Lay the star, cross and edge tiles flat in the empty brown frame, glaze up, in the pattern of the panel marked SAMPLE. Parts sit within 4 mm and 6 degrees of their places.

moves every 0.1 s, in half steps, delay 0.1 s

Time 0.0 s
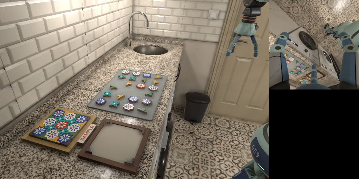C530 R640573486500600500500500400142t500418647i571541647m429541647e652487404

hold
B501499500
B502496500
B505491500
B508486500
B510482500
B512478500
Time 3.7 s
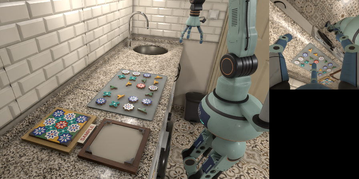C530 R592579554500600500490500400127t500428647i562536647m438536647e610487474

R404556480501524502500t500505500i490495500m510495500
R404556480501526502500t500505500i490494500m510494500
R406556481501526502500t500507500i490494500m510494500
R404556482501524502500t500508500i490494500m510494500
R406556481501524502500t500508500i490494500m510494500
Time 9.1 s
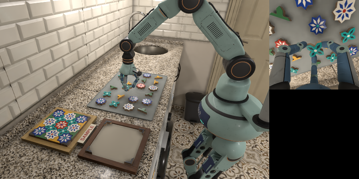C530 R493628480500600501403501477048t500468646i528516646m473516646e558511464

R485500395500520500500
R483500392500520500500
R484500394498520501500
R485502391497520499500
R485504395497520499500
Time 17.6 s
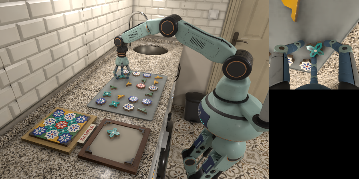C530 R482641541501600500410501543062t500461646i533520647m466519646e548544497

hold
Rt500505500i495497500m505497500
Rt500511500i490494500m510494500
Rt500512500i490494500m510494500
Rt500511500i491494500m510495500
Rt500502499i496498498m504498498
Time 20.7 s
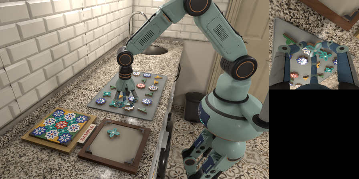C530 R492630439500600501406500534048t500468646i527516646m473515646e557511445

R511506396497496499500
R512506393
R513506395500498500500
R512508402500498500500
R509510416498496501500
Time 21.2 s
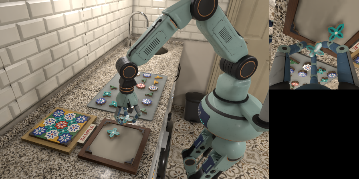C530 R495631411501600501405500532048t500468646i527516646m473515646e557513431

R505510434
R504508456
R503508477
R500508496
hold
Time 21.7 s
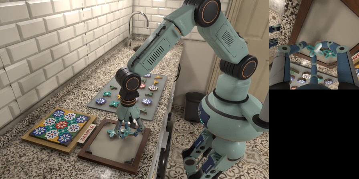C530 R496634395500600500405500530048t500468646i527516646m473515646e557517424

hold
R500500500m509493497
hold
hold
R500500500500498500500
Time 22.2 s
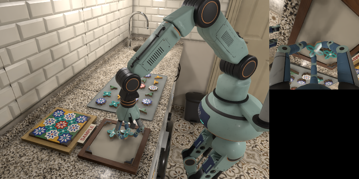C530 R496634395500600500405500530048t500468646i527516646m472515646e557517424

R499502498
R499506498500498500500
R500508500
R500510500
R500510500
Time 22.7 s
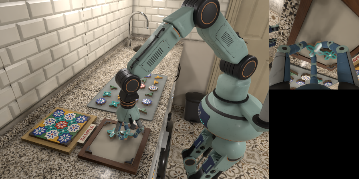C530 R496635395500600500404500529048t500468646i527516646m472515646e556518423

R500510500
R500510500t500509497i491493497m509494497
R500510500
R500508500
R500506500
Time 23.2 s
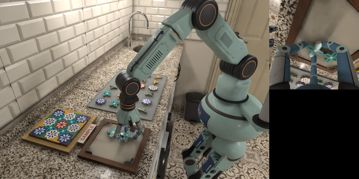C530 R496638395500600500404500529048t500468646i527516646m472515646e555519423

R500504500
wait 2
Rt500507498i493495498m507496498
Rt500502499i498498499m502499499
Rt500499500i501500500m499500500
Rt500497500i502501500m497501500
Ri502501500m498501500
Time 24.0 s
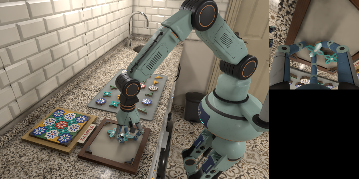C530 R496639395500600500404500529051t500466646i528516647m471516646e555520423

hold
Ri502501500m499501500
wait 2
R500480500t500497500i503502500m497503500
R500462504
R493466523500510500500
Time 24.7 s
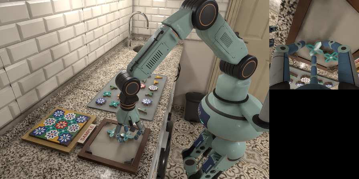C530 R496636395500600500404500529058t500463646i532519647m468518646e555519423

R485482546502522499500
R474488574500530500500
R469488593500532500500
R468490600500534500500
R468494600500534500500
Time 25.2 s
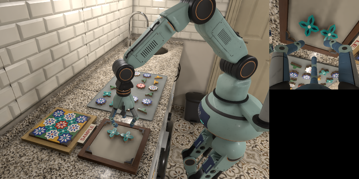C530 R490632412500600500413500550062t500461646i533519647m466520646e555516431

R466498601502536499500
R468502600502534499500
R467504598501534502500
R469506597501534502500
R470510592500534500500
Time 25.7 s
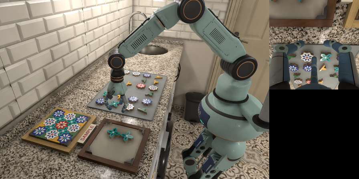C530 R482631439500600500434501575062t500461646i534519647m466520646e551517444

R473514581502534499500
R480512561503528501500
R487510540501522502500
R493508520500512500500
R497508506
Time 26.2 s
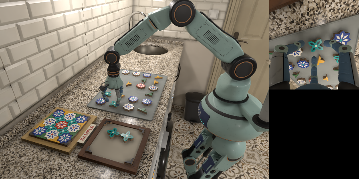C530 R476634456501600500456501590062t500461646i534520647m466520646e547522453

R500506500
hold
hold
hold
hold
R501508497
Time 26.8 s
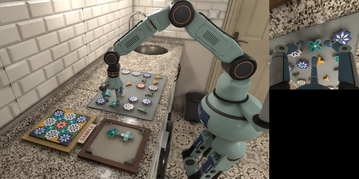C530 R476635457501600500456501590062t500461646i534520647m466520646e547523454

R501518495
R500526496
R499526498
R500516500
hold
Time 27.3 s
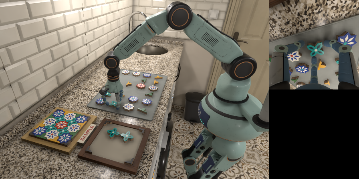C530 R476641456501600500456501590062t500461646i534520647m466520646e545526453

R500500500
hold
Rt500505500i495497500m505497500
R500500500500502500500t500511500i490494500m510494500
Rt500511500i490494500m510494500
Rt500511500i490494500m510494500
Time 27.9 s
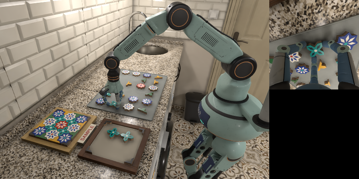C530 R476641456501600500457501590050t500468647i528517647m471517647e545526453

Rt500502499i496498498m504498498
Rt500505497i492495496m508495496
Rt500508496i488493494m511493494
R498498501t500508497i489493496m511494496
R500480500i490494496
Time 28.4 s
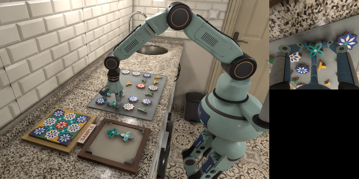C530 R476641456501600500457501590048t500468646i527516646m472516646e545526453

R501464497
R500460477500508500500
R498466453500518500500
R499474427500522500500
R497478409500526500500
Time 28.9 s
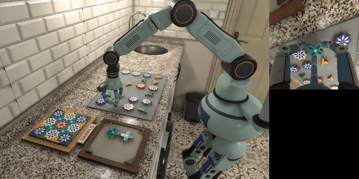C530 R476632449501600500465501594048t500468646i528516646m472516646e547522451

R498484402500528500500m509494497
R500490401500528500500
R500496401500526500500
R498498402500526500500
R499500399500526500500
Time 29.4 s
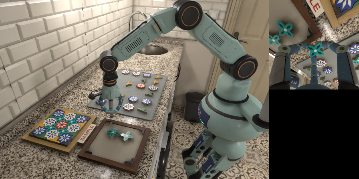C530 R475629423501600500489500599048t500468646i527516646m472516646e548522439

R500502401498528501500
R500506401498528501500
R499510403500526500500
R497512409500526500500
R498514418498526501500
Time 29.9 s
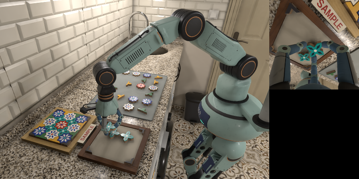C530 R475631396501600500514500599048t500468646i527516646m472516646e547529425

R500512437498522501500
R501510458500518500500
R500508479500510500500
R500510496
R500504500498500501500
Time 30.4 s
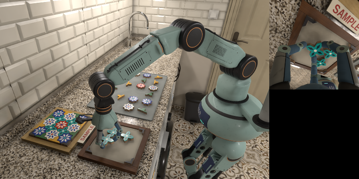C530 R474634384501600500530500595048t500468646i527516646m472516646e546536417

hold
hold
R498500501
hold
hold
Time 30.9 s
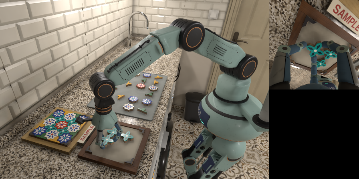C530 R474634384500600499530501595048t500468646i527516646m472516646e546536417

hold
R500502500
R499504503m509493497
R499508503
R498508501
R500510500
R500510500
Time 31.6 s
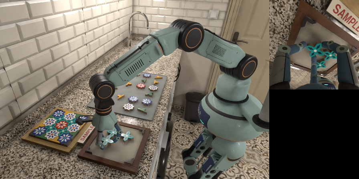C530 R474636384500600499530501595048t500468646i527516646m472515646e545537417

R500510500t500509497i491493497
R500510500
R500510500
R500510500
R500506500
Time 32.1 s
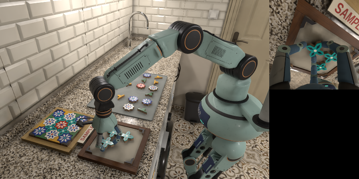C530 R474639384500600499530501595048t500468646i527516646m472515646e545538417

R500504500
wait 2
Rt500506498i493495498m507495498
Rt500502499i498498499m502498499
Rt500499500i501501500m499501500
Rt500497500i502501500m498501500
Rt500498500i502501500m498501500
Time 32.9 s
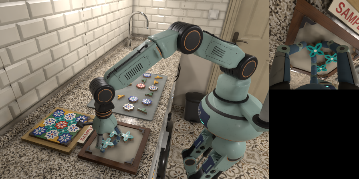C530 R474639384500600499530501595050t500467646i528516646m471516646e545539417

hold
hold
hold
R500478500t500497500i504502500m497502500
R500460504
R498466524500504500500t500497500i503502500
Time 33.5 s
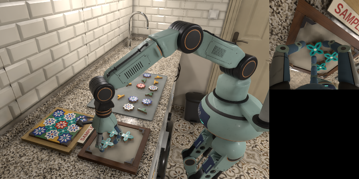C530 R474636384500600499530501595057t500463646i532518646m468518646e545538417

R494486550502508499500m499501500
R487492577500512500500
R486492594500512500500
R486490603500512500500
R486492606500512500500
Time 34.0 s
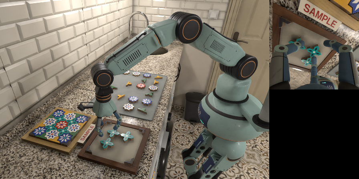C530 R472632402500600499538501593061t500461646i533519646m467519646e545532426

R486494603502512499500
R486498603502512499500
R486498606500514500500
R486498606500514500500
R486500603502512499500
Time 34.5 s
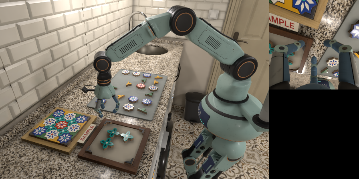C530 R468631431500600499549501587061t500461646i533519646m467519646e544528440

R485502604502512499500
R486504603501512502500
R486506603501512502500
R486506603500512500500
R487506600502514499500
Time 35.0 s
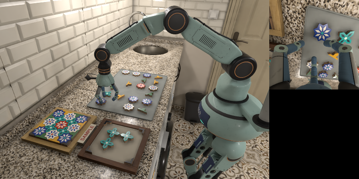C530 R465632459500600499559501581061t500461646i533519646m467519646e542530454

R488510595502514499500
R490510585500512500500
R491510563501510502500
R495506542501508502500
R496508521
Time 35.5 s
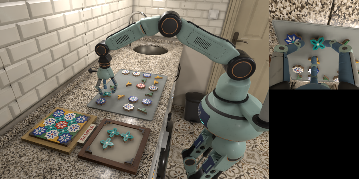C530 R462634481500600499567501574061t500461646i534519646m467519646e540536465

R499508505
hold
hold
R500500500
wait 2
R499510498
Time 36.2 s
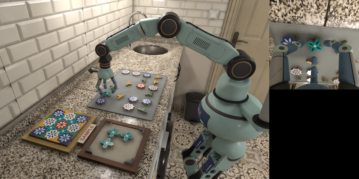C530 R462635483500600499568501573061t500461646i534519646m467519646e539538467

R498518497
R496526498
R497526499
R500516500
hold
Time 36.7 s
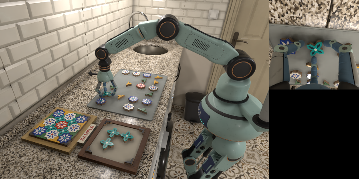C530 R461640482500600499568501573061t500461646i534519646m467519646e538541467

hold
R500500500
Rt500505500i495497500m505498500
Rt500511500i490494500m510495500
Rt500511500i490494500m510494500
Rt500511500i490495500m510494500
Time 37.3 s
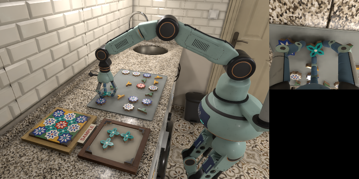C530 R461641482500600499568501573052t500466646i530517647m471517646e538541467

Rt500501499i496498498m503498498
Rt500504497i492495496m508495496
Rt500508496i488493494m511493494
R500498500i489494496m511494496
R500480500
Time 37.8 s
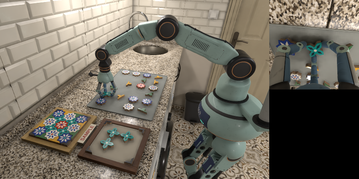C530 R461641482500600499568501573048t500468646i527515646m472516646e538541467

R501464497i490494497
R506460478500496500500
R512468453500492500500
R520476428502490499500
R526480410501490497500
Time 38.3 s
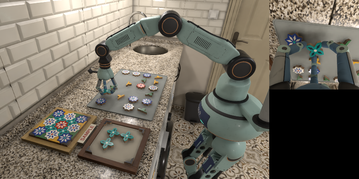C530 R463634477500600499566501575048t500468646i528515646m473516646e540535464

R528484405499488498500
R527490400500488500500
R528494402500490500500
R527496400500488500500
R527496403499488498500
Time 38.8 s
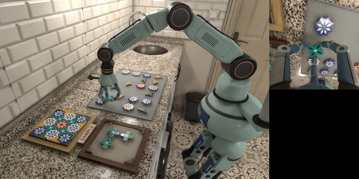C530 R470630452500600500558500582048t500468646i528515646m473516646e545525451

R528498402497488499500
R528500402497490499500
R527500403500490500500
R527500403500488500500
R528500402500488500500
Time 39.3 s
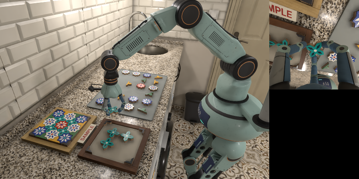C530 R477630425500600500549500587048t500468646i528515646m473516646e549521439

R528502402499488498500
R527504403499490498500i490494496m509493497
R527508403498490501500
R527508403498488501500
R526510410500488500500
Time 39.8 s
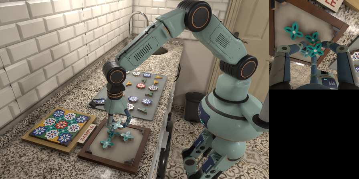C530 R484631399500600500539500592048t500468646i527515646m472515646e552522426

R523512421500490500500
R517510439498490501500
R511508459497492499500
R505510481499496498500
R501510495
